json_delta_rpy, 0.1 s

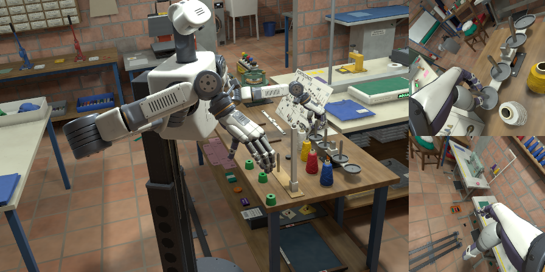R 358 -420 476, 0 -1 -100, 96 -29 0, 96, tips 15 -12 123, 21 106 124, 4 106 125, -13 107 122, -28 104 102. L 482 550 118, 0 0 -100, -100 5 0, 15, tips 15 -31 124, 24 -61 125, 7 -62 125, -10 -42 59, -22 -41 52. Base. Camera 549 -1262 976, -31 84 -44, 95 30 -10

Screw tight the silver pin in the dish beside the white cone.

{"left": {"rotation": {"roll": 0.0, "pitch": 0.0, "yaw": 11.0}, "ring": {"ring_x": -0.4, "ring_y": -0.6, "ring_z": 1.1}}}
